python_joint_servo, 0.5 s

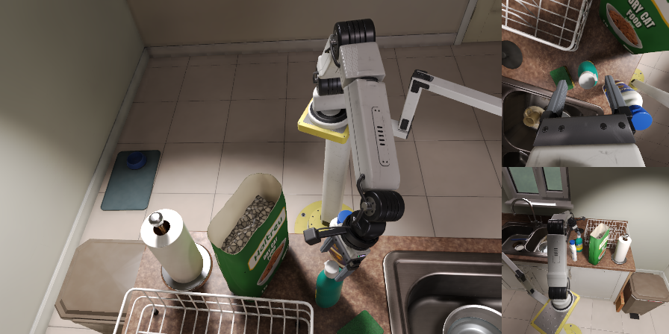R joints -30 30 83 -28 61 -95, 615 198 1139, 32 -29 -90, -68 -74 0, 58. Camera 933 274 1907, -48 -36 -80, -47 87 -11
arm.servo_j([-0.519, 0.529, 1.450, -0.495, 1.068, -1.657])
arm.gripper.move(0.058)

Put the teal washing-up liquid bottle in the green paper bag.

arm.servo_j([-0.514, 0.549, 1.538, -0.521, 0.921, -1.710])
